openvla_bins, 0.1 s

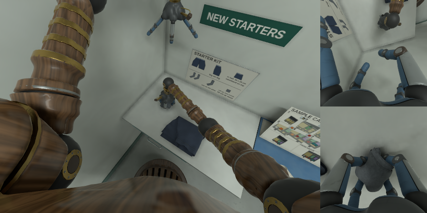R 60 -23 1090, 0 52 85, 25 -82 51, 40, tips 0 -30 178, 29 1 178, 0 30 178, -29 0 178. L 73 -432 730, 0 53 85, -11 85 -52, 46, tips 0 32 179, 146 0 157, 0 -33 179, -146 0 158. Base. Head 10 58. Camera 1735, 0 -52 -85

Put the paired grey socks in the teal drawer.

128 127 127 128 128 128 52 128 128 128 128 128 128 128 128 128 128 128 128 128 128 128 128 128 128 60 128 128 128 128 128 128 128 128 128 128 128 128 128 128 128 128 128
